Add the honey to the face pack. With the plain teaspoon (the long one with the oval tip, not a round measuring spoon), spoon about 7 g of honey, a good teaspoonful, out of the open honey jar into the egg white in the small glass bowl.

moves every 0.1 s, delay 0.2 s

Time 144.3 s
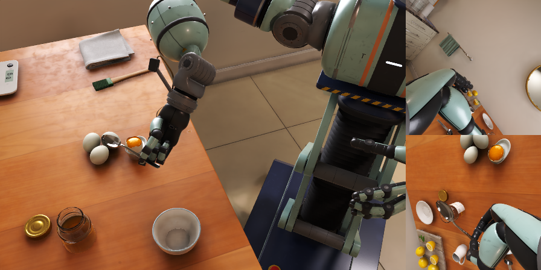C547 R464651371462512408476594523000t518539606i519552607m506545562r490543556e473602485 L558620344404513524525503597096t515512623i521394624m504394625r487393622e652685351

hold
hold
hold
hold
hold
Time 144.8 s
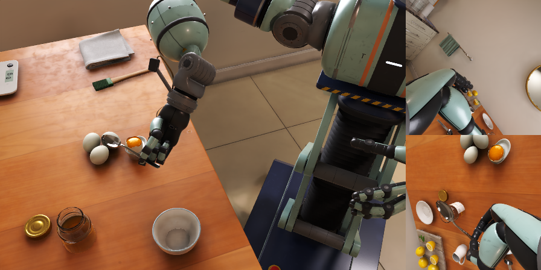C547 R464651371462512408476594523000t518539606i519552607m506545562r490543556e473602485 L558620344404513524525503597096t515512623i521394624m504394625r487393622e652685351

hold
hold
hold
hold
hold
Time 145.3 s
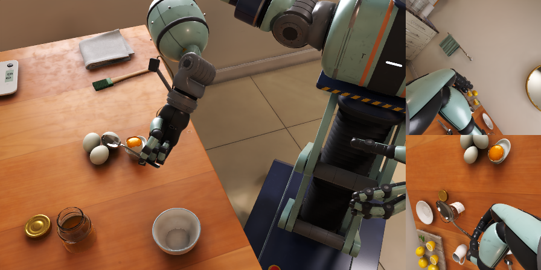C547 R464651371462512408476594523000t518539606i519552607m506545562r490543556e473602485 L558620344404513524525503597096t515512623i521394624m504394625r487393622e652685351

hold
hold
hold
hold
hold
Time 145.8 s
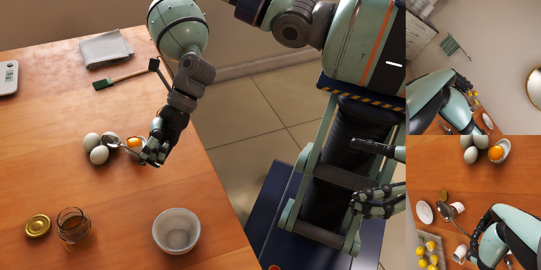C547 R464651371462512408476594523000t518539606i519552607m506545562r490543556e473602485 L558620344404513524525503597096t515512623i521394624m504394625r487393622e652685351

hold
hold
hold
hold
hold
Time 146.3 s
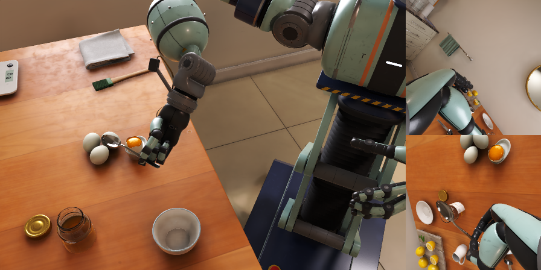C547 R464651371462512408476594523000t518539606i519552607m506545562r490543556e473602485 L558620344404513524525503597096t515512623i521394624m504394625r487393622e652685351

hold
hold
hold
hold
hold
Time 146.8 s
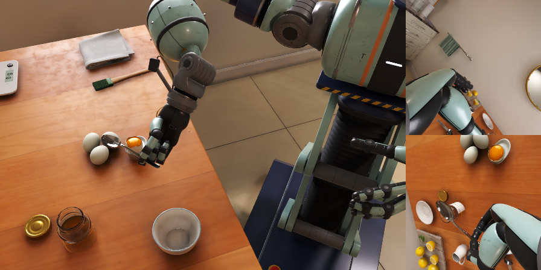C547 R464651371462512408476594523000t518539606i519552607m506545562r490543556e473602485 L558620344404513524525503597096t515512623i521394624m504394625r487393622e652685351

hold
hold
Rt502507496i501494497
hold
hold
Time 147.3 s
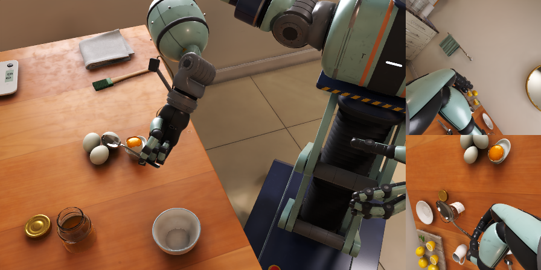C547 R464651371462512408476594523000t518539606i519552607m506545562r490543556e473602485 L558620344404513524525503597096t515512623i521394624m504394625r487393622e652685351

hold
hold
hold
hold
hold
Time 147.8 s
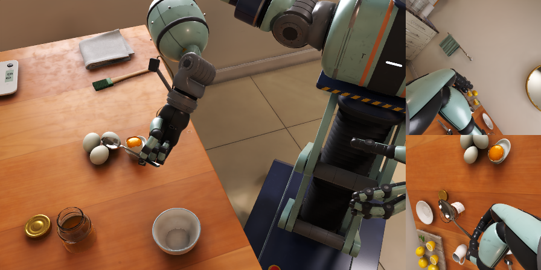C547 R464651371462512408476594523000t519539606i519552608m506545562r490543556e473602485 L558620344404513524525503597096t515512623i521394624m504394625r487393622e652685351

hold
hold
hold
hold
hold
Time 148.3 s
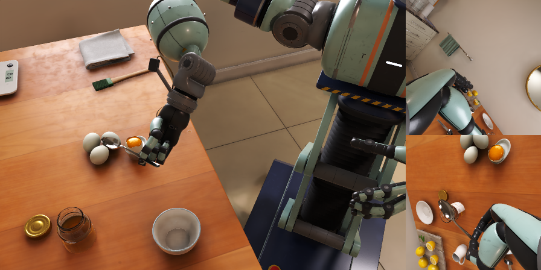C547 R464651371462512408476594523000t519539606i519552608m506545562r490543556e473602485 L558620344404513524525503597096t515512623i521394624m504394625r487393622e652685351

hold
hold
hold
hold
hold
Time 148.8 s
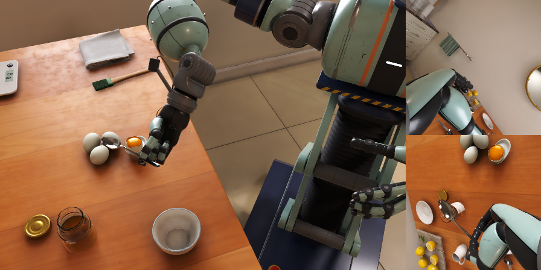C547 R464651371462512408476594523000t519539606i519552608m506545562r490543556e473602485 L558620344404513524525503597096t515512623i521394624m504394625r487393622e652685351

hold
hold
hold
hold
hold
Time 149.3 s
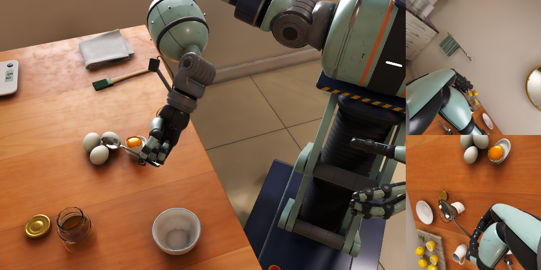C547 R464651371462512408476594523000t519539606i519552608m506545562r490543556e473602485 L558620344404513524525503597096t515512623i521394624m504394625r487393622e652685351

Rt500506497i501493496
hold
hold
hold
hold
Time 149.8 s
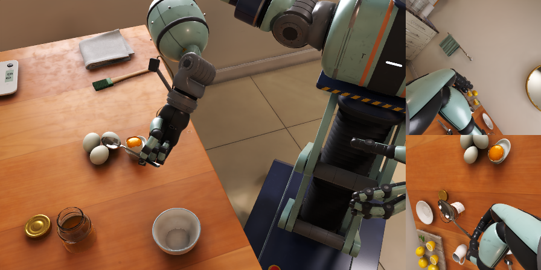C547 R464651371462512408476594523000t519539606i519552607m506545562r490543556e473602485 L558620344404513524525503597096t515512623i521394624m504394625r487393622e652685351

hold
hold
hold
hold
hold
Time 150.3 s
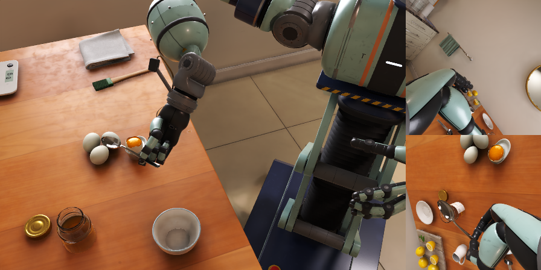C547 R464651371462512408476594523000t518539606i519552607m506545562r490543556e473602485 L558620344404513524525503597096t515512623i521394624m504394625r487393622e652685351

hold
hold
hold
hold
hold
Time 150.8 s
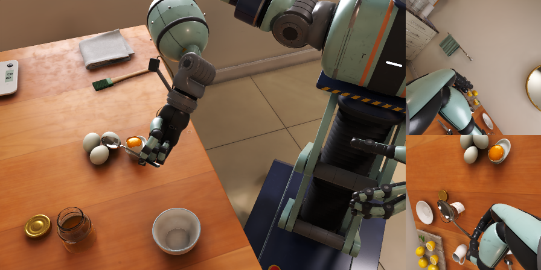C547 R464651371462512408476594523000t518539606i519552607m506545562r490543556e473602485 L558620344404513524525503597096t515512623i521394624m504394625r487393622e652685351

hold
hold
hold
hold
hold
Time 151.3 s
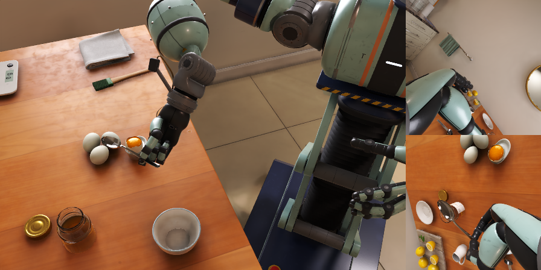C547 R464651371462512408476594523000t518539606i519552607m506545562r490543556e473602485 L558620344404513524525503597096t515512623i521394624m504394625r487393622e652685351

hold
hold
hold
hold
hold
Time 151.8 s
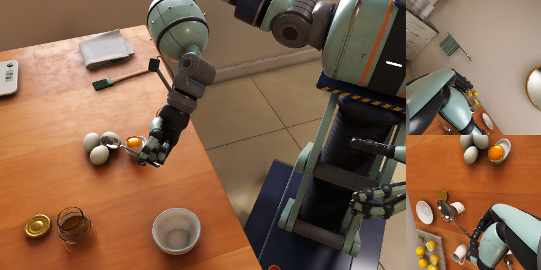C547 R464651371462512408476594523000t518539606i519552607m506545562r490543556e473602485 L558620344404513524525503597096t515512623i521394624m504394625r487393622e652685351

hold
hold
hold
hold
hold
